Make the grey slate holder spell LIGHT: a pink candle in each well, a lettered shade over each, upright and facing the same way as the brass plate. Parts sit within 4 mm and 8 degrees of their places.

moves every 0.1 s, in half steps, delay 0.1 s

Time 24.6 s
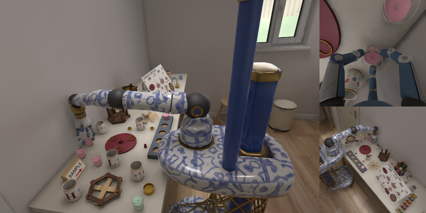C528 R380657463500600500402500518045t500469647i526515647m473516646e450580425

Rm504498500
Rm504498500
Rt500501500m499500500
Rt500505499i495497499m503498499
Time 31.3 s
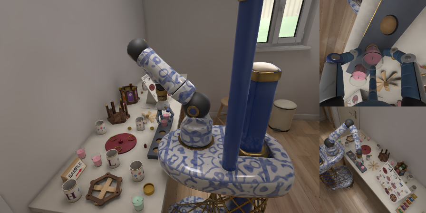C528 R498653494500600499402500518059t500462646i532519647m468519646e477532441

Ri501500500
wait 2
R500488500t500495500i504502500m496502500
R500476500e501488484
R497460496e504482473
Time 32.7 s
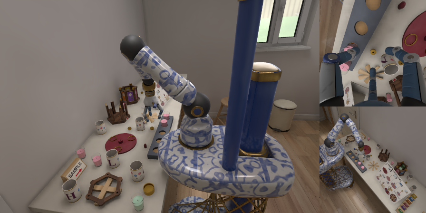C528 R476640483500600500402500520068t500457646i536521646m464521646e473527417

R406500451498504500500e477518447
R405500453500504500500e477522449
R405500453e480522455
R407498455498502500500e483524458
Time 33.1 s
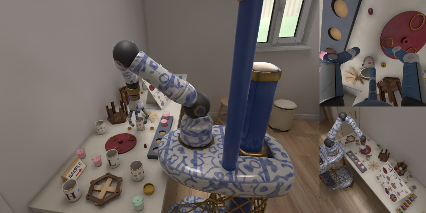C528 R454640472500600500403500523068t500457646i536521646m464521646e468532406

R407498455498504500500e484526464
R405500453e482528467
R407500453500502502500e483528470
R407498455500504502500e482530475
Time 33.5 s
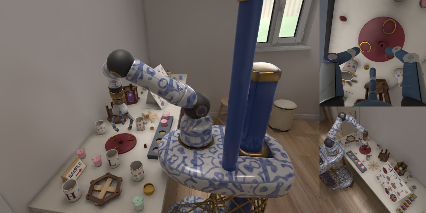C528 R433640462501600500403501525068t500457646i536521646m464521646e464539398

R407498455e481534481
R405500455500502502500
R405500455500504500500
R407498455
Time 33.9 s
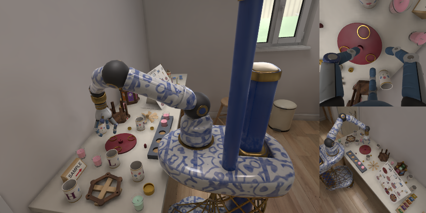C528 R412640452500600501404500527068t500457646i536521646m464521646e460547395

R407498457498502502500
R410500458498504502500e477550510
R414502462500504502500e476554514
R428508470e479550522
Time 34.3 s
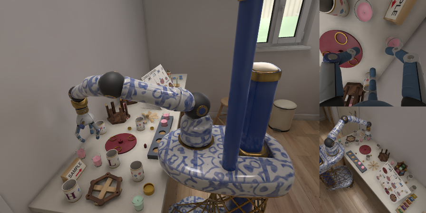C528 R391640442501600500405501530068t500457646i536521646m464521646e454558397

R443514477
R463522486498502502500
R479528493
R491524497
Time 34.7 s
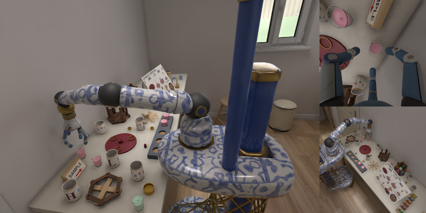C528 R380644437501600500405500531068t500457646i536521646m464521646e451567401

R496514501
R498506500
hold
R500500502
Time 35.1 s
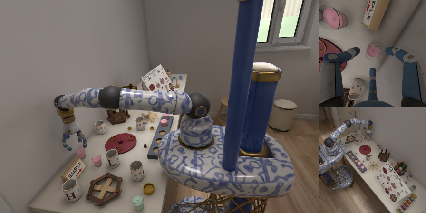C528 R379647436500600500405500531068t500457646i536521646m464521646e451568402

hold
hold
hold
R498510502t500501500i499499500m501499500
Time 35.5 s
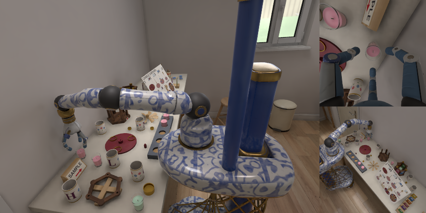C528 R379647437500600500405500531068t500457646i536521646m464521646e451568402

R497522505t500504499i494497499m506497499
R497532505t500502500i498499500m502499500
R498538502t500502500i497498500m503499500
R500534500t500500501i501501501m498501501
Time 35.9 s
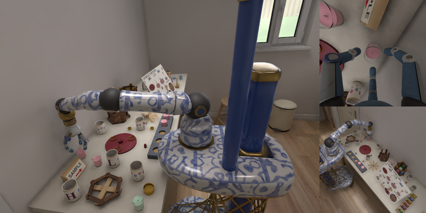C528 R378653437500600500405500531062t500460646i533519646m467519646e450572403

R500526500
R500514500
Ri501500500
hold
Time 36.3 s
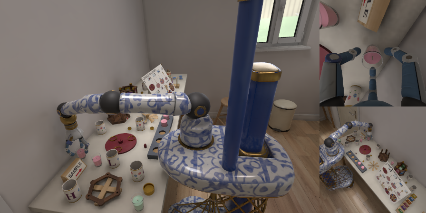C528 R378657437500600500405500531064t500460647i534520647m465520647e450574404

hold
Rt500505500i495497500m505497500
hold
Rt500505500
Rt500505500i495497500m505497500
Rt500505500i495497500m505497500
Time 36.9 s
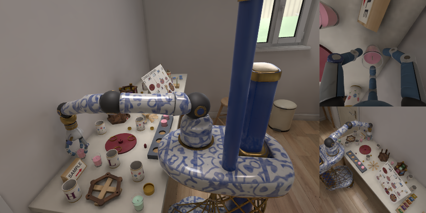C528 R378657437500600500405500531053t500465647i530517647m470517647e450574404

Rt500505500i495497500
Rt500501500i495497500m505497500
Ri499500500m505497500
hold
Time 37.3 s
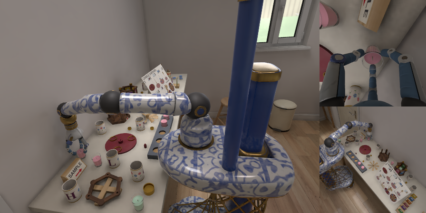C528 R378657437500600500405500531044t500468647i526515647m475514647e450574404

Rt500503499i497498499m502499499
Rt500507498i492495497m505497498
Rt500510497i487492495m509495496
R500494500t500511497i487492495m511494496
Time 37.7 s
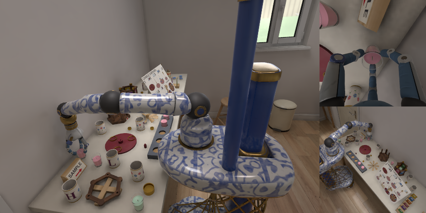C528 R378657437500600500405500531041t500469647i525515647m477513647e450574404

R502484500t500510497m511494495
R502468500
R504452501
R515438504i488492495m510494496e509462482
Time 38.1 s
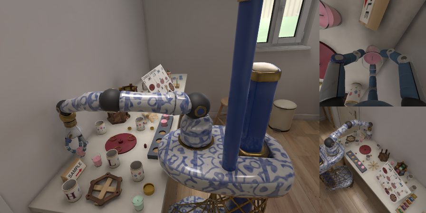C528 R379651438500600500405500531041t500470647i525515647m477513646e450570403

R528426507
R545424513502498500500
R564434520
R581448525500496498500
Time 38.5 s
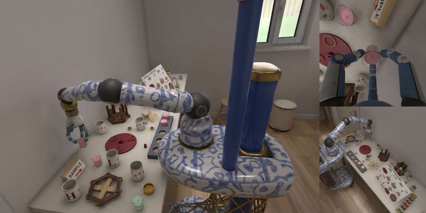C528 R388636441499600501405499530041t500470647i525514647m477513646e455556396

R590468529500496498500
R594486531e532446476
R596496530500498498500e531454481
R598498530500496498500e531454491
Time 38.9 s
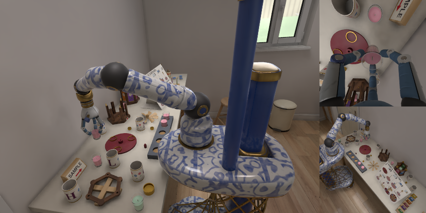C528 R409631447499600500404499528041t500470647i525514647m477513646e463542392

R599498532502496498500e532456497
R597500532502496498500e531460503
R599500532e530462507
R597498534500498500500e528462511
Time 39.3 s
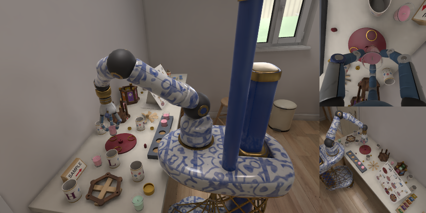C528 R431631454499600500403499526041t500470647i525514647m478513646e470532392

R599498534500496500500
R599498534502496498500
R597500532
R597500534502498498500e526474524
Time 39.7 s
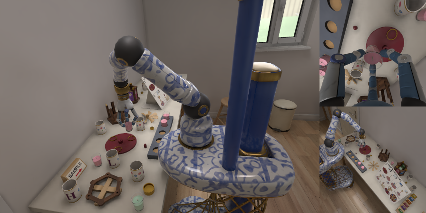C528 R453631461499600500403499523041t500470647i525514647m478513646e478524397

R597498534500496500500e525476528
R597498532
R597498534502498498500
R595500535502496498500
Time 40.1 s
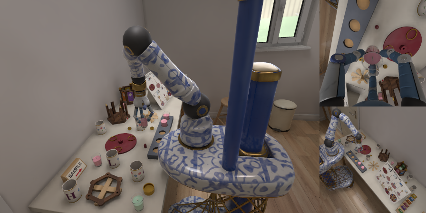C528 R474631467499600500402499521041t500470647i525514647m478513646e484518405

R591502531
R578510527502498498500
R559522523e500502538
R537530514e488510535
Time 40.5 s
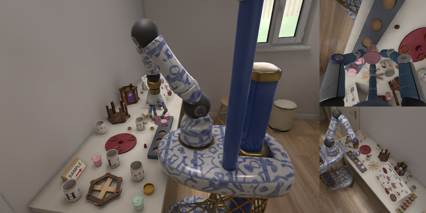C528 R491634473500600500402499519041t500470647i525514647m478513646e488515414

R520530509500500500500e485512529
R509526503e488510522
R504518501
R500510502
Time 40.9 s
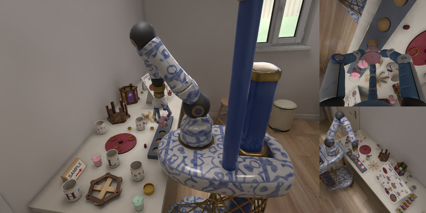C528 R494640474500600500402500519041t500470647i525514647m478513646e486517420

R500504500
hold
hold
hold
hold
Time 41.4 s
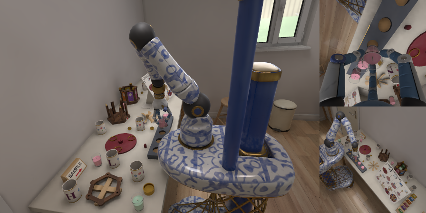C528 R495640474500600500402500519041t500470647i525514647m478513646e485517420

R498508500
R496520501
R496534503
R498544500
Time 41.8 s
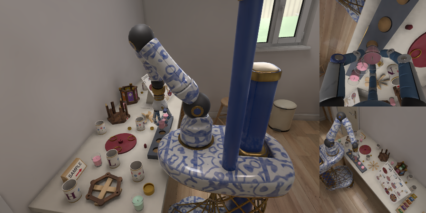C528 R494645474500600500402500519041t500470647i525514647m478513646e483520423

R500538500
R500526500
R500516500
R500514500
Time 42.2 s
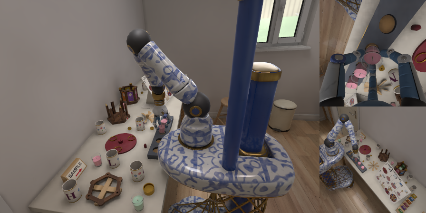C528 R494652474500600500402500519041t500470647i525514647m478513646e480523428

R500510500i489491495m509493496
R500506500
hold
hold
Rt500505498i494496498m505497498
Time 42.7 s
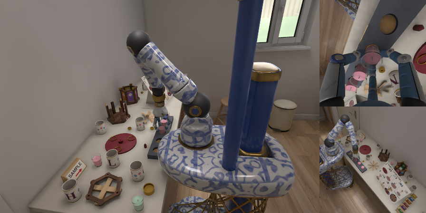C528 R494653474500600500402500519041t500469647i525514647m477513646e480524429

Rt500501500i500500501m501500500
Rt500499500i501500500m499501500
R500502500t500498500i501501500m499501500
Rt500498500i502501499m498501500
R500500500t500497500i502501500m498501500
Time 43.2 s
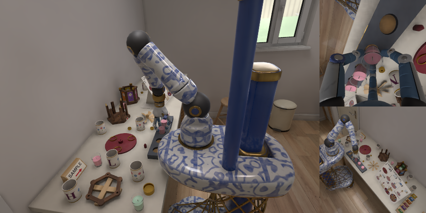C528 R494654474500600500402500519045t500468647i526515647m476515646e480524430

Rt500494500i507504500m492504500
Rt500496500i506503500
Rt500497500
hold
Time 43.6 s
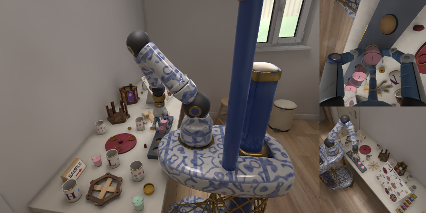C528 R494653474500600500402500519057t500463647i532518647m469518647e480524430

hold
hold
R500490500t500498500i502501500m497502500
R500478500t500496500i504502500m495503500
R497462496500498500500t500496500
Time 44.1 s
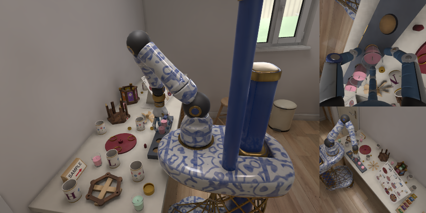C528 R494652474500600500402500519061t500461647i534519647m467519647e481523428

R491452493500496500500e517476455
R479456485500494500500i501501500e512480449
R463466476500490500500
R445480465500486498500
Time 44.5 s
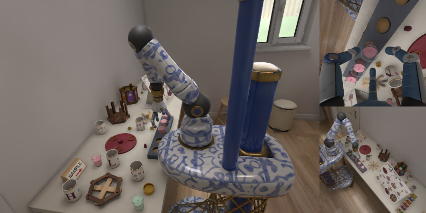C528 R490643472500600500401499515068t500458647i537521647m463521647e484518418

R430490455500482498500
R422496448500478500500
R416498445500476502500e491506449
R416498445498478500500e487512449
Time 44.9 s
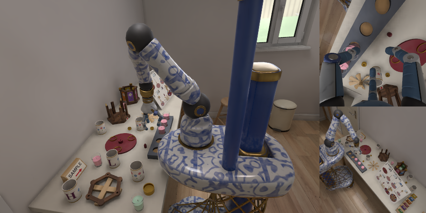C528 R474641462500600501400500501069t500458647i537521647m463521647e483518406

R416498445498478500500e490514455
R416498445500476500500e491514459
R416498445500476502500e488514464
R416500445498478502500e486516468
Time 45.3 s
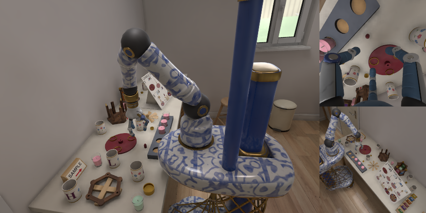C528 R455640450501600501401501483069t500458647i537521647m463521647e480522396

R416500447498478502500e485520470
R416498445498478500500
R416498445498478500500
R416498445500476502500
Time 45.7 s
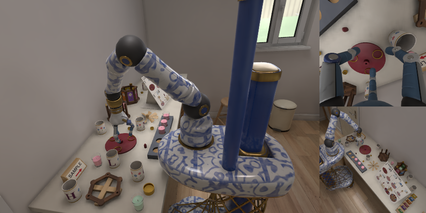C528 R436640438501600500406501467069t500458647i537521647m463521647e476527389

R416498447500476502500
R420500449498478502500e476532480
R425502454498480502500
R439510462498484502500
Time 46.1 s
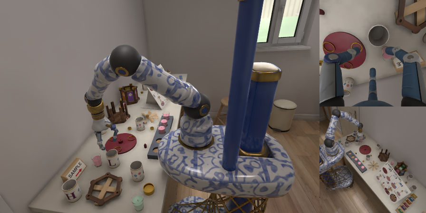C528 R418640426500600500413501451069t500458647i537521647m463521647e471534385

R453518472498488502500
R471524483500492502500
R484526491
R491522495
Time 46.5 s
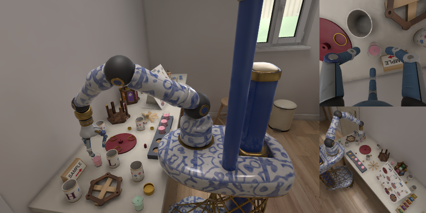C528 R408644421500600501417500444069t500458647i537521647m463521647e467540384

R496514499498498500500
R500506500
hold
R500500500
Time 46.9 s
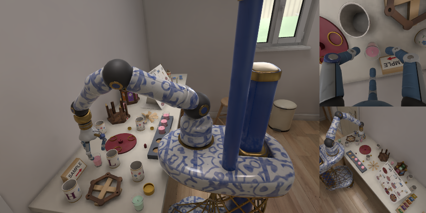C528 R407647420500600500418500443069t500458647i537521647m463521647e466541385

R500500500
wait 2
R498510502t500502500i498499500m502499500
R494522503502502500500t500505499i493496499m506496499
R494532503t500501500i498499500m501499500
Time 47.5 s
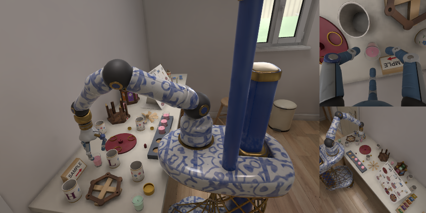C528 R407649421500600500418500443067t500459647i536521647m464521647e465542385

R498538502t500505499i494497499m506497499
R500536502t500499500i502501500m499501500
R500526500e491516497
R500514500e495510497
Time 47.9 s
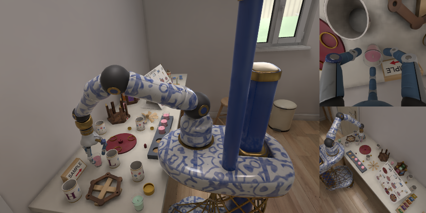C528 R407656421500600501418501443059t500462646i532519646m467519646e462547385

Re500502498
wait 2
Rt500502500i498499500m502499500
Rt500504500i496498500m504498500
hold
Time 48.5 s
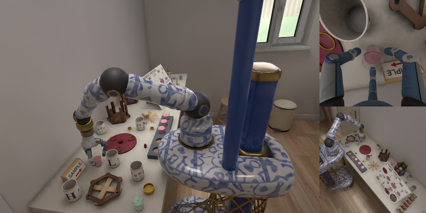C528 R407657421500600501418500443060t500462646i533519646m467519646e462547385

Rt500504500i496498500m503498500
Rt500504500i496498500m503498500
Rt500504500i496498500m503498500
Rt500504500i496498500m503498500
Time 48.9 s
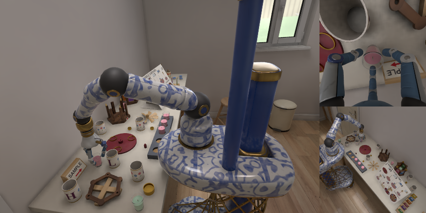C528 R407657421500600501418500443050t500467646i528517646m471517646e462547385

Rt500504500i497498500m503498500
Rt500504500i496498500m503498500
Rt500499500i501500500m503498500
Rm503498501
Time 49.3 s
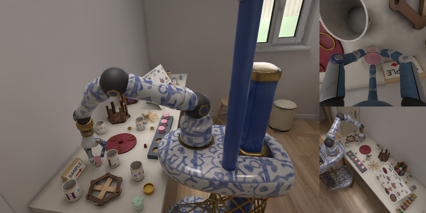C528 R407657421500600501418500443045t500469647i526516647m474515646e462547385

Rm503498501
Rm503498500
Rm505497500
Rt500501500i498499500m502499499
Rt500504499i494497498m506497498
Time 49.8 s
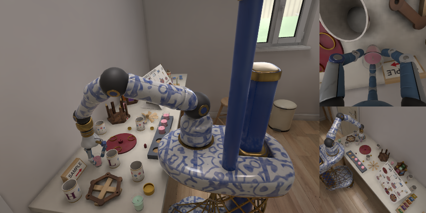C528 R406657421500600501418500443044t500468646i528516647m477513647e462547385

Rt500508498i489494497m509495496
Rt500509497i488494496m511494495
R500498500
R500488500t500507498
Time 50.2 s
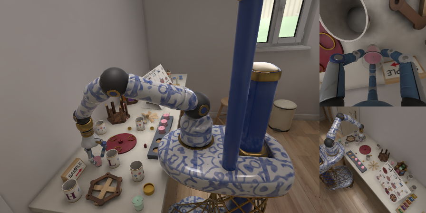C528 R407657421500600501418501443040t500470646i526515646m478512646e462547385

R500476500
R504458497
R507442495
R513428482e536458484
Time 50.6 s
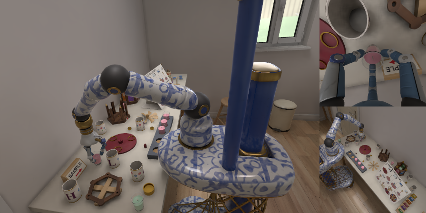C528 R407651420500600501418500443041t500470646i526515646m478512646e466542384

R523422468e546452474
R538428447e559448466
R549442433
R556464422
